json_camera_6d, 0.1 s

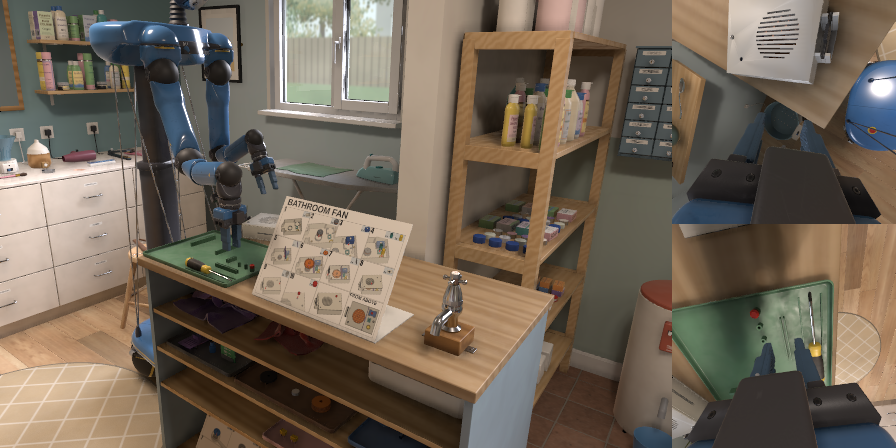R -324 64 1582, -3 95 30, -59 23 -77, 30. L -276 -145 2104, 29 95 -8, -85 30 43, 52. Base. Camera 639, 2 -95 -30
{"right": {"position": [-0.324, 0.064, 1.582], "rotation": [0.806, 0.198, -0.557, -0.591, 0.229, -0.774], "gripper": 0.030}, "left": {"position": [-0.276, -0.145, 2.104], "rotation": [-0.437, 0.055, -0.898, -0.850, 0.300, 0.433], "gripper": 0.052}, "base": [0.000, 0.000, 0.000]}

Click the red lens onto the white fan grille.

{"right": {"position": [-0.283, 0.063, 1.590], "rotation": [0.807, 0.195, -0.558, -0.591, 0.232, -0.773], "gripper": 0.030}, "left": {"position": [-0.276, -0.145, 2.104], "rotation": [-0.438, 0.055, -0.898, -0.850, 0.300, 0.433], "gripper": 0.052}, "base": [0.000, 0.000, 0.000]}
